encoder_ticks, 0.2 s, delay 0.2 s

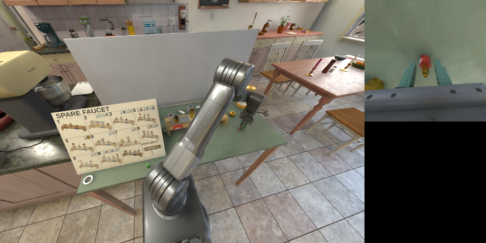R joints 56 57 61 0 61 -116, 359 -559 34, 0 -1 -100, -87 49 0, 35. Torso joints 540. Base. Head -14 46. Camera -90 -23 662, 68 -16 -72, -24 -97 0
2683,2697,2747,2047,2742,724,35,540,0,0,2048,1892,2568

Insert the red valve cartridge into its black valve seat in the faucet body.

2683,2706,2750,2047,2730,724,35,540,0,0,2048,1892,2568
